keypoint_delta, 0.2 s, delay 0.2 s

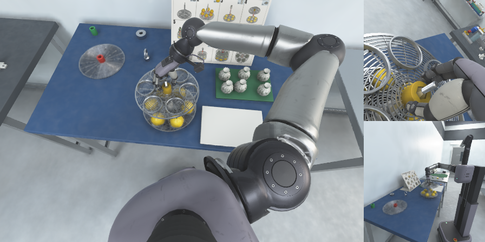R -55 473 334, 3 99 -16, -98 0 -19, 25, tips 13 21 104, 19 59 105, 4 58 105, -8 37 47. Base. Head -24 67. Camera 644, 0 92 39, 100 0 0

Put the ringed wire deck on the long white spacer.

R494519532498481437526481443t503530488i498485495m500483493r500500500 B500500500
